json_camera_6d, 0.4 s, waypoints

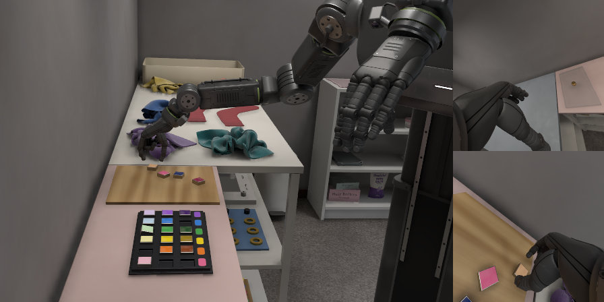R -211 18 1371, -5 95 32, -100 -6 1, 23, tips 13 14 104, 13 64 105, 5 36 62, -9 34 55, -18 33 50. L 170 -22 583, -5 95 32, 75 -18 64, 81, tips 13 10 103, 18 -89 104, 3 -90 105, -11 -90 102, -24 -88 86. Base. Camera 519, 5 -95 -32
{"right": {"position": [-0.211, 0.018, 1.371], "rotation": [-0.029, 0.315, -0.948, -0.998, -0.060, 0.011], "gripper": 0.023, "thumb": [0.013, 0.014, 0.104], "index": [0.013, 0.064, 0.105], "middle": [0.005, 0.036, 0.062], "ring": [-0.009, 0.034, 0.055], "little": [-0.018, 0.033, 0.050]}, "left": {"position": [0.170, -0.022, 0.583], "rotation": [-0.659, -0.273, 0.701, 0.751, -0.179, 0.636], "gripper": 0.081, "thumb": [0.013, 0.010, 0.103], "index": [0.018, -0.089, 0.104], "middle": [0.003, -0.090, 0.105], "ring": [-0.011, -0.090, 0.102], "little": [-0.024, -0.088, 0.086]}, "base": [0.000, 0.000, 0.000]}

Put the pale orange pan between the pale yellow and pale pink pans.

{"right": {"position": [-0.213, 0.026, 1.386], "rotation": [-0.127, 0.314, -0.941, -0.991, -0.090, 0.104], "gripper": 0.023, "thumb": [0.013, 0.015, 0.104], "index": [0.013, 0.064, 0.105], "middle": [0.005, 0.036, 0.062], "ring": [-0.009, 0.034, 0.055], "little": [-0.017, 0.033, 0.049]}, "left": {"position": [0.170, -0.022, 0.583], "rotation": [-0.659, -0.273, 0.701, 0.750, -0.180, 0.636], "gripper": 0.081, "thumb": [0.013, 0.010, 0.103], "index": [0.018, -0.089, 0.104], "middle": [0.003, -0.090, 0.105], "ring": [-0.011, -0.090, 0.102], "little": [-0.024, -0.088, 0.086]}, "base": [0.000, 0.000, 0.000]}
